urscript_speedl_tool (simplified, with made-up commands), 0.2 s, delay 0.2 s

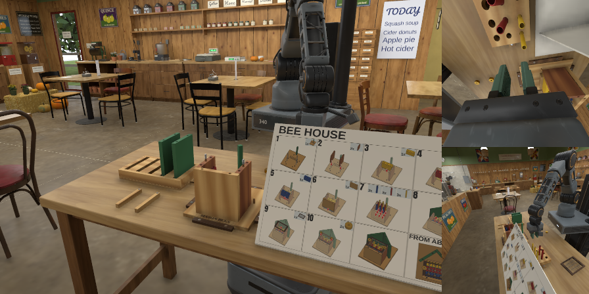R 250 292 820, 0 100 0, -42 0 -91, 23. Base. Camera 468, -1 33 94, 100 3 0

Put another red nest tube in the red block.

speedl(in_tool([0.075, -0.021, 0.034, 0.00, 0.00, 0.00]), a=5)
rq_move(192)
set_base([0.000, 0.000, 0.00])
